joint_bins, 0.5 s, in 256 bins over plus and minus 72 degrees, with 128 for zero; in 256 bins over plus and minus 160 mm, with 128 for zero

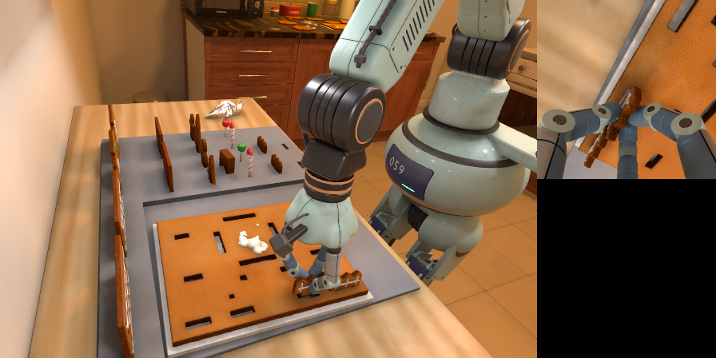R joints -24 43 94 4 36 113, 490 245 62, 1 9 -100, -3 -100 -9, 5, tips 0 -14 146, 7 5 144, -7 5 144. Torso joints 311. Base. Camera 706 514 447, -36 -75 -55, -92 37 10

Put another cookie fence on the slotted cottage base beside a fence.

128 130 128 128 126 128 0 128 128 128 128 128 128 128 128 128 128 128 128 128
